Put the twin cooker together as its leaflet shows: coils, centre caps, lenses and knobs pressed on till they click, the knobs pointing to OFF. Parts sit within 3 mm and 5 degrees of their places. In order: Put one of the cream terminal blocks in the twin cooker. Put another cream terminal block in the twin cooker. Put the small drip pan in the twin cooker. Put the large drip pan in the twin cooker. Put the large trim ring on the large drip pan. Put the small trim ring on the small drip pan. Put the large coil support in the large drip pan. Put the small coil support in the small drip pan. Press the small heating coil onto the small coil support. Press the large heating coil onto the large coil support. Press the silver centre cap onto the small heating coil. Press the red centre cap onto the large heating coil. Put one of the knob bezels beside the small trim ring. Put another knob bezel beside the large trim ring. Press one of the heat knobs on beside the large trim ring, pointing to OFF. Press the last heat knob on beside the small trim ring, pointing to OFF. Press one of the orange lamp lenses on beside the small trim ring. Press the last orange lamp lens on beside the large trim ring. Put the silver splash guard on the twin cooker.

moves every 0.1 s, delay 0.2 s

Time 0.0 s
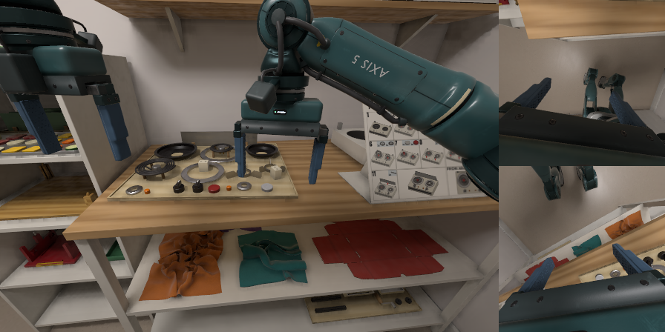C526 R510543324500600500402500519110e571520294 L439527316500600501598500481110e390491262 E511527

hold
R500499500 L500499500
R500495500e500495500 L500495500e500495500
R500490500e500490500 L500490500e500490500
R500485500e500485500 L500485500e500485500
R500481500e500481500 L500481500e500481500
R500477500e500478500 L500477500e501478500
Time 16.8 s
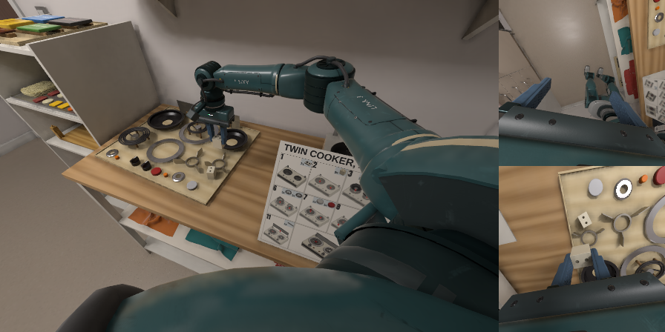C545 R472605383500600500406500535033e536540344 L394520251499600501582500557110e398484178 E466546

hold
hold
hold
hold
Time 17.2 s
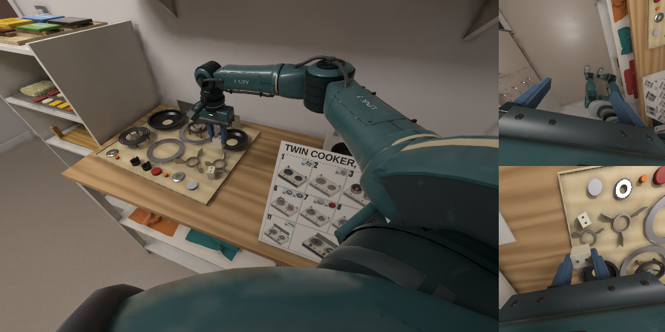C545 R472605383500600500406500535033e536540344 L394520251499600501582500557110e398484178 E466546

R509500499500503500500
R519500498500506500500
R531499497500510500500
R540500496500515500500
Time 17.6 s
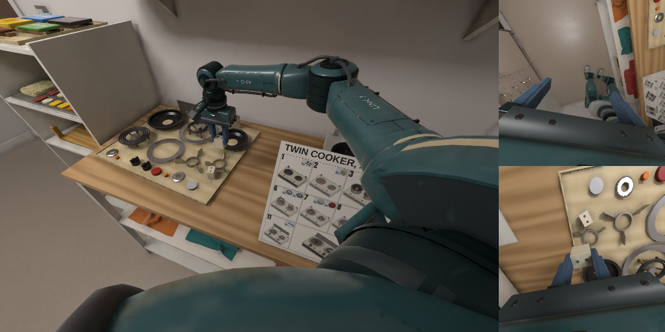C545 R478605382500600500409500541033e541540345 L394520251499600501582500557110e398484178 E466546

R545500495499518500500
R546500495499519500500
R543499495500518500500
R541500495500518500500
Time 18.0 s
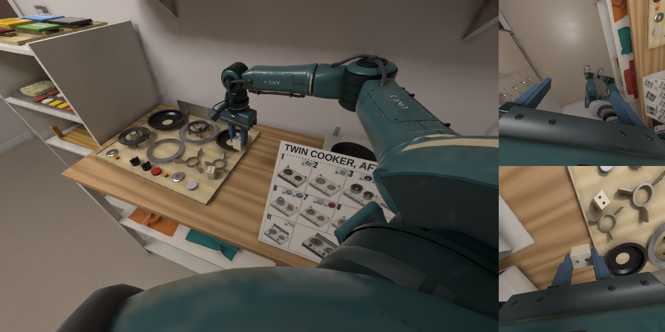C545 R497605380499600500423499564033e559539343 L394520251499600501582500557110e398484178 E466546

R539500496499519500500
R539500496499519500500
R537500496499519499500
R535500496500519499500
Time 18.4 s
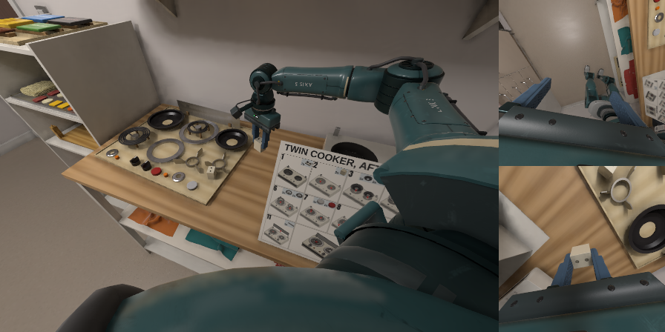C545 R514605378499600500444499583033e575539338 L394520251499600501582500557110e398484178 E466546

R535500496500519500500
R535500497500519500500
R534500497500519500500
R533500496500519500500
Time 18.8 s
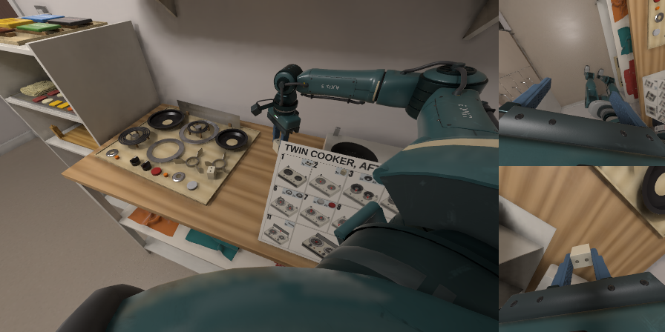C545 R529605377500600500470500595033e586539331 L394520251499600501582500557110e398484178 E466546

R533500496499518500500
R533500497499519500500
R532500497500519500500
R531500497500519499500
